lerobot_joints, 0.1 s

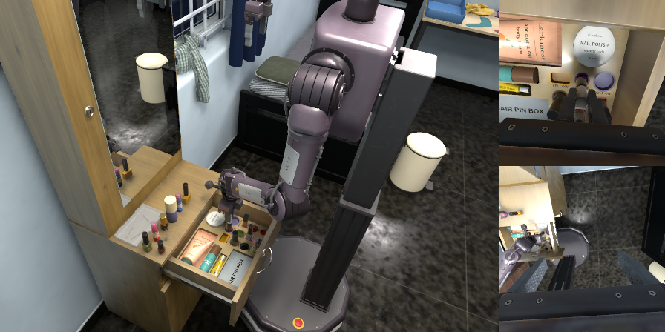R joints 153 44 -130 122 -76 40 158, 392 -210 1241, 0 0 -100, 0 -100 0, 110. L joints -4 13 -37 72 -16 -60 53, 307 103 656, -1 1 -100, 1 -100 -1, 17. Torso joints 853. Base. Camera -35 886 1730, 25 -69 -68, -91 -41 8
{"right_j1.pos": 153.2, "right_j2.pos": 44.2, "right_j3.pos": -130.1, "right_j4.pos": 122.5, "right_j5.pos": -75.9, "right_j6.pos": 39.8, "right_j7.pos": 157.6, "right_grip.pos": 100, "left_j1.pos": -3.7, "left_j2.pos": 13.5, "left_j3.pos": -37.4, "left_j4.pos": 72.0, "left_j5.pos": -16.3, "left_j6.pos": -60.5, "left_j7.pos": 53.2, "left_grip.pos": 15, "t1.pos": 853.1, "forward.pos": 0.0, "left.pos": 0.0, "turn_left.pos": 0.0}

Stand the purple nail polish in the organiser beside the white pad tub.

{"right_j1.pos": 153.2, "right_j2.pos": 44.2, "right_j3.pos": -130.1, "right_j4.pos": 122.5, "right_j5.pos": -75.9, "right_j6.pos": 39.8, "right_j7.pos": 157.6, "right_grip.pos": 100, "left_j1.pos": -3.2, "left_j2.pos": 13.2, "left_j3.pos": -37.7, "left_j4.pos": 70.4, "left_j5.pos": -15.8, "left_j6.pos": -59.5, "left_j7.pos": 52.9, "left_grip.pos": 11, "t1.pos": 853.1, "forward.pos": 0.1, "left.pos": 0.0, "turn_left.pos": 0.0}
